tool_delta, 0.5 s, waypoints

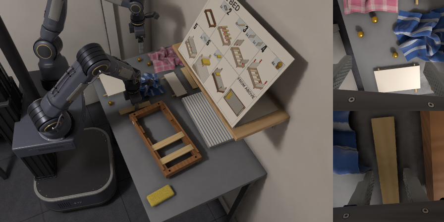R -147 1234 939, 0 100 0, 39 0 -92, 44. L -123 1046 1189, 0 100 0, 19 0 -98, 110. Base. Camera 2019, 1 81 59, 100 -1 0

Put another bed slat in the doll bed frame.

R499499512500500500495 L500500500500500500500
